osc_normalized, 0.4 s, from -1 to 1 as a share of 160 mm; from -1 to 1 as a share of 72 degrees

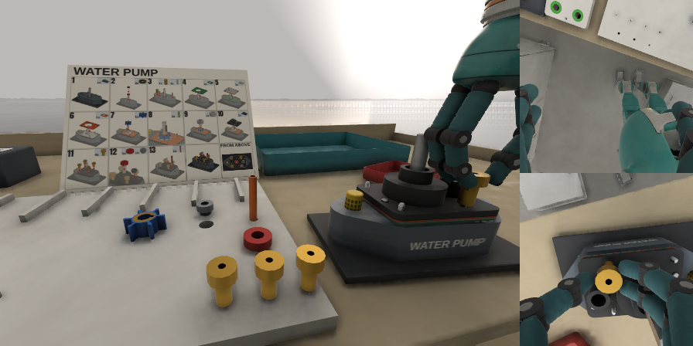R 280 -372 112, -1 0 -100, 44 90 -1, 24, tips 0 -21 145, 12 20 146, -12 20 147. L 344 275 397, 0 0 -100, 0 -100 0, 126, tips 0 75 145, 12 -74 147, -12 -74 147. Base. Head -29 18. Camera 190 -45 188, 83 -45 -31, -48 -88 0

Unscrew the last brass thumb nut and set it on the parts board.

[0.000, 0.000, 0.000, -0.001, -0.003, -0.020, 0.70, 0.000, 0.023, 0.000, 0.000, -0.017, 0.001, 0.000, -0.028, 0.001, 0.000, 0.000, 0.000, 0.000, 0.000, 0.000, -1.00, 0.000, 0.000, 0.000, 0.000, 0.000, 0.000, 0.000, 0.000, 0.000, 0.000, 0.000, 0.000, 0.000, 0.000]
